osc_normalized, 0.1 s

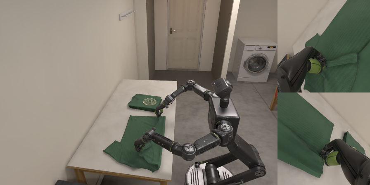R 547 -245 40, -4 0 -100, 100 0 -4, 0, tips 15 49 120, 24 57 125, 3 57 125, -13 53 122, -28 54 109. L 652 238 54, -4 2 -100, -94 35 5, 0, tips 15 -48 121, 19 -58 126, 4 -57 125, -12 -52 122, -27 -53 109. Base. Camera 401 1320 1201, 19 -85 -49, -98 -18 -6

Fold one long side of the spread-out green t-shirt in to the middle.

[0.000, 0.000, -0.010, 0.000, 0.000, 0.000, 1.00, 0.000, 0.000, 0.000, 0.000, 0.000, 0.000, 0.000, 0.000, 0.000, 0.000, 0.000, 0.000, 0.000, 0.000, 0.000, 0.003, -0.006, -0.026, 0.000, 0.000, 0.000, 1.00, 0.000, 0.000, 0.000, 0.000, 0.000, 0.000, 0.000, 0.000, 0.000, 0.000, 0.000, 0.000, 0.000, 0.000, 0.000, 0.000, 0.000, 0.000]
